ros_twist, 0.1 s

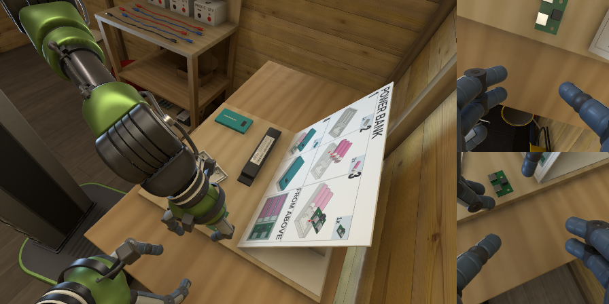R 579 -147 124, 46 53 -71, 82 -55 12, 62, tips 0 -40 146, 12 39 147, -12 39 147. L 602 -64 113, 0 0 -100, 100 0 0, 50, tips 0 34 145, 12 -32 146, -12 -32 146. Base. Camera 672 -213 555, -13 62 -77, 95 30 8

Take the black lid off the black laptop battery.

right_twist: {linear: {x: 0.000, y: -0.008, z: -0.001}, angular: {x: 0.00, y: 0.00, z: 0.00}}
right_gripper: {position: 0.062}
right_thumb: {thumb_x: 0.000, thumb_y: 0.000, thumb_z: 0.000}
right_index: {index_x: 0.000, index_y: 0.000, index_z: 0.000}
right_middle: {middle_x: 0.000, middle_y: 0.000, middle_z: 0.000}
left_twist: {linear: {x: 0.000, y: -0.007, z: 0.000}, angular: {x: 0.00, y: 0.00, z: 0.00}}
left_gripper: {position: 0.050}
left_thumb: {thumb_x: 0.000, thumb_y: 0.000, thumb_z: 0.000}
left_index: {index_x: 0.000, index_y: 0.000, index_z: 0.000}
left_middle: {middle_x: 0.000, middle_y: 0.000, middle_z: 0.000}
cmd_vel: {linear: {x: 0.001, y: 0.032}, angular: {z: -0.02}}
